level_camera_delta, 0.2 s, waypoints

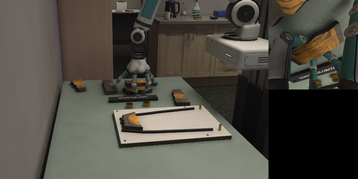R 22 462 1287, 0 100 0, 30 0 -95, 44, tips 0 -30 146, 106 -35 135, 18 25 147, -17 24 146, -109 -36 132. Base. Camera 1332, 0 34 94, 100 -1 0

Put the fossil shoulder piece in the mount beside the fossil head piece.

R500493500500500500485t500517491i496501503m492487494r507488493l506502505 B500500500
